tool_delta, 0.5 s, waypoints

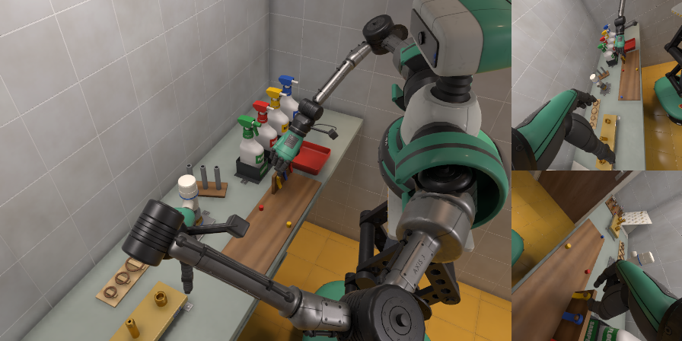R 77 882 975, -23 96 13, -51 0 -86, 13, tips 15 27 124, 15 67 125, 6 44 74, -10 40 66, -21 39 60. L -125 564 404, 0 100 0, 11 0 -99, 96, tips 15 12 123, 21 -106 124, 4 -106 125, -13 -107 122, -28 -104 102. Base. Camera 1823, -1 67 74, 100 2 0

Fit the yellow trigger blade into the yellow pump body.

R500500518500499498500t500501500i500498500m500500500r500500500l500500500 L500500500 B500500500
